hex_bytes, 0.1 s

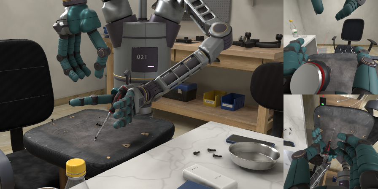R -187 223 1213, 17 99 3, -87 13 48, 51, tips 0 -41 232, 37 38 235, 0 38 235, -37 38 235. L -165 369 1237, -63 0 -77, -77 -1 63, 202, tips 0 120 232, 37 -117 235, 0 -117 234, -37 -116 234. Camera 461, 0 25 97, 100 -1 0

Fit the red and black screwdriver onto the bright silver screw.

80F8178078577B38A7C0B8008008008008008008008008008008008008007FF8007A98007FD000800800800800800800800800800800800800
